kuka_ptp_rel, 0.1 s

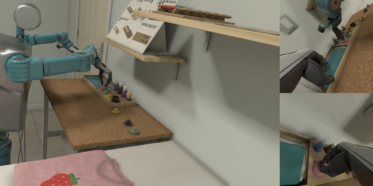R joints 109 -12 -90 57 57 -99 100, 624 52 70, 1 0 -100, 82 -57 1, 7, tips 15 35 125, 21 56 125, 5 59 126. L joints 86 78 -57 122 84 -59 14, 526 288 122, 15 -9 -98, -85 49 -18, 23, tips 15 -28 124, 21 -65 125, 4 -66 125. Torso joints 170. Base. Camera 13 -1403 563, 49 81 -32, 87 -47 15

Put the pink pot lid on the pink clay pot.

R: PTP_REL {A1 0.18, A2 -0.03, A3 0.15, A4 -0.09, A5 0.06, A6 -0.13, A7 -0.16}
R: GRIP(0.0)
R: SET_thumb({thumb_x 1.0, thumb_y 3.0, thumb_z -1.0})
R: SET_index({index_x 0.0, index_y -2.0, index_z 0.0})
R: SET_middle({middle_x 0.5, middle_y -1.9, middle_z -0.6})
L: GRIP(23.0)
